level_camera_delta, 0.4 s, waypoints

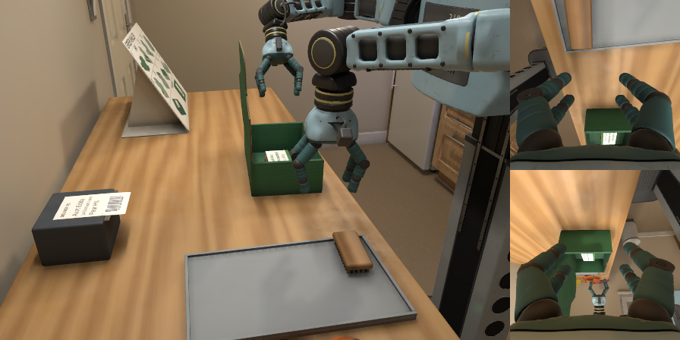R 61 303 1104, 5 82 -57, 100 0 8, 78, tips 19 -47 131, 19 47 132, -19 47 132, -19 -47 131. L 117 339 645, -2 100 1, -100 -2 -6, 65, tips 19 41 131, 19 -40 131, -19 -40 131, -19 40 131. Base. Camera 1322, -1 44 90, 100 2 0

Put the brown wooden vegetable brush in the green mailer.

R500500500500500500501t500500500i500500500m500500500r500500500 L527532408500500498499t500500500i500501500m500500500r500500500 B500500500
